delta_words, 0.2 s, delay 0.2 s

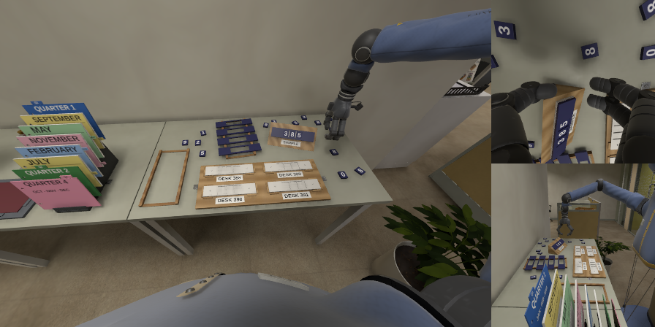R 396 512 623, -1 100 -1, -12 -2 -99, 47, tips 0 -36 158, 15 34 160, -15 34 160. Base. Head 1 50. Camera 605, 0 76 64, 100 0 0

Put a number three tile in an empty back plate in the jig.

R right 62 down 20 away 80 tipaway 1 cw 3 close 1t500500500m500499500 B500500500
